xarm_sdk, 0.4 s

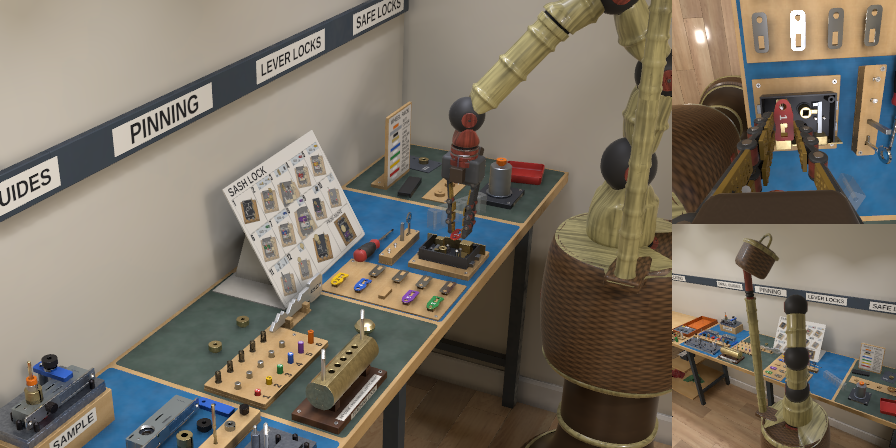R 366 199 106, 0 2 -100, 100 1 0, 25. Base. Camera -405 2231 1137, 43 -79 -43, -88 -48 0
arm.set_servo_cartesian([365.7, 199.0, 105.6, 179.7, -0.9, 90.3])
arm.set_gripper_position(163)
base.move(0.0, 0.0, 0.0)

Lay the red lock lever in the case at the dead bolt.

arm.set_servo_cartesian([362.8, 189.8, 78.3, 179.9, -0.4, 90.4])
arm.set_gripper_position(114)
base.move(0.0, -0.1, 0.0)
